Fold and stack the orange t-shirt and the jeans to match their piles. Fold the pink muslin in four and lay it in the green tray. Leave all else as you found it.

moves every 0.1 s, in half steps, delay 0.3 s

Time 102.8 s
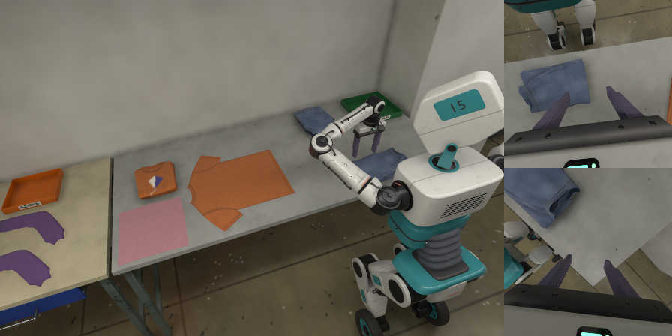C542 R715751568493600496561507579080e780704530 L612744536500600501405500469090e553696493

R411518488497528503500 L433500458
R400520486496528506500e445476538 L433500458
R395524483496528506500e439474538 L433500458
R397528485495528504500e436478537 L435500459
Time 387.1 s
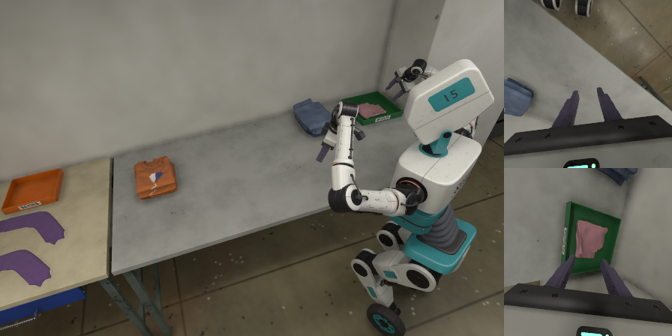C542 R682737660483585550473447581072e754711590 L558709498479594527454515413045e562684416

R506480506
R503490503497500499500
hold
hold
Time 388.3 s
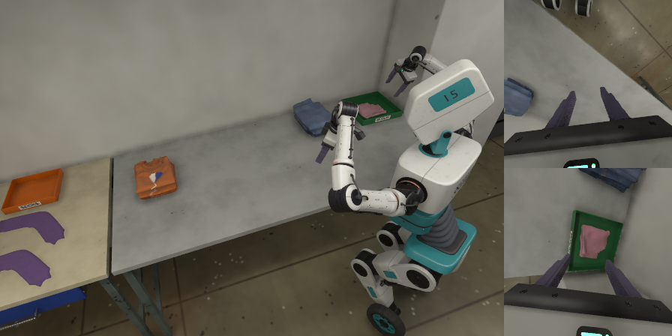C542 R677726651487590541470457585093e745702593 L558709498479594527454515413071e562684416

R451484426497498497506e473466501 L500500500500500500510
R451484426496498499500e470466500
R452484428496496499506 L500500500500500500511
R452482428
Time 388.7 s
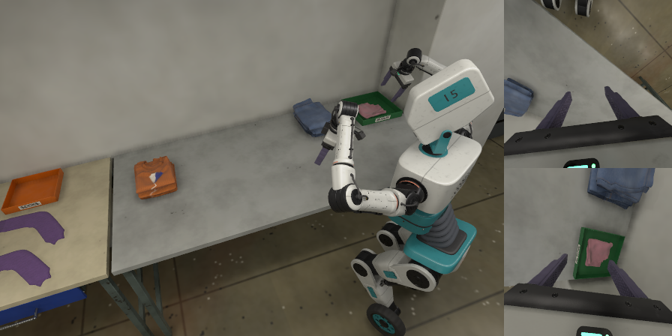C542 R667722634487591540468458585106e740696594 L558709498479594527454514413092e562683416

R449482427497498499507 L500500500500500500510
R449484427497496497500
R452484428497496497506e455460492 L500500500500500500510
R452484428e457456485 L500500500
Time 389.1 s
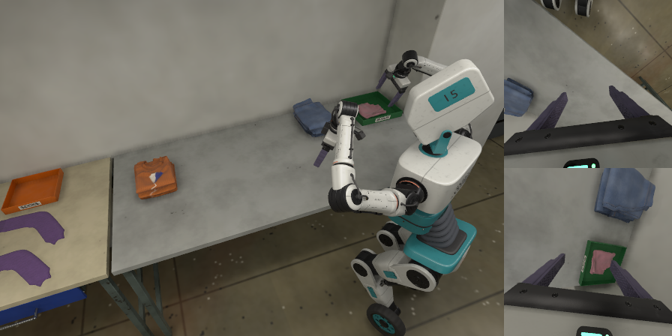C542 R656719618487592538466460585119e732689594 L558709498479594527454514413113e562684416

R452484430497498499503e461450478 L500500500500500500505
R461488443497496499500e469458477
R474490462
R487496481
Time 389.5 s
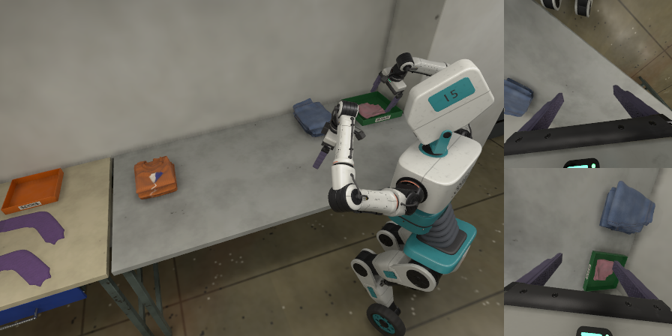C542 R645715603489592536464462585128e722679590 L558709498479594526454514413128e562683416

hold
hold
hold
hold
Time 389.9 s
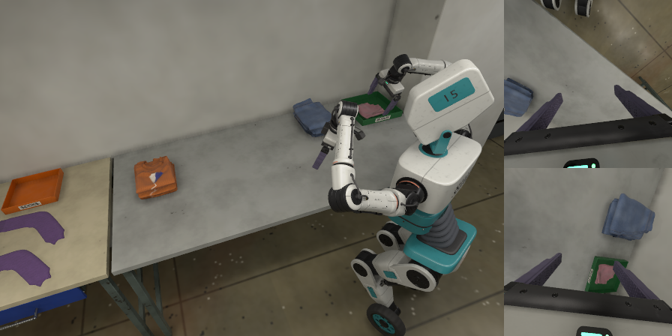C542 R642714597488593536463463585128e719675588 L558709498479594526454514413128e562683416

hold
hold
hold
hold
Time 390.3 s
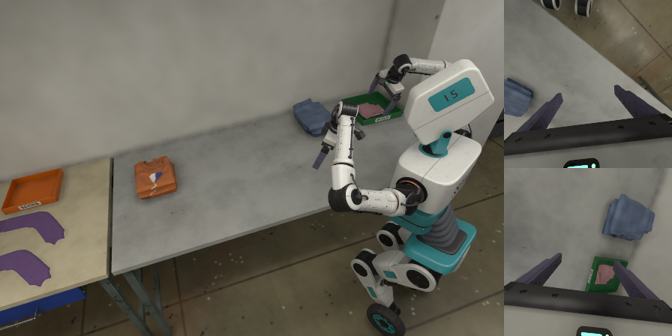C542 R642714597488593536463463585128e719675588 L558709498479594527454514413128e562683416

hold
hold
hold
hold
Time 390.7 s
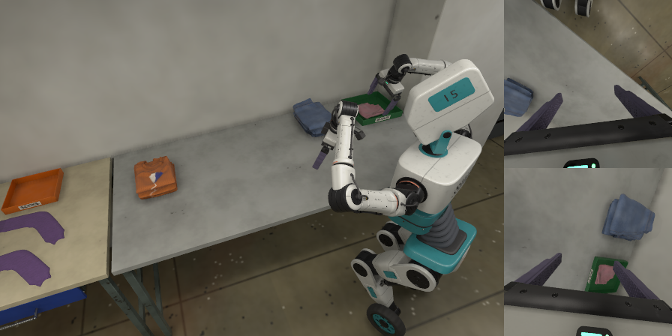C542 R642714597488593536463463585128e719676588 L558709498479594527454514413128e562683416

done
